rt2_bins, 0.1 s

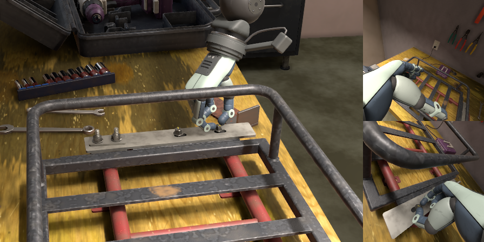R 524 -140 977, -10 19 -98, 99 6 -10, 3, tips 14 28 91, 15 48 93, 6 38 52, -8 36 47. L 517 159 1351, 33 -78 -53, -86 -48 17, 81, tips 13 10 103, 18 -89 104, 3 -89 105, -11 -90 102. Camera 1046 505 1470, -50 -71 -50, -83 56 2

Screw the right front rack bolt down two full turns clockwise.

0 128 129 129 129 127 140 219 128 128 128 128 129 127 128 129 130 128 127 130 128 128 128 128 128 128 0 128 128 128 128 128 128 128 128 128 128 128 128
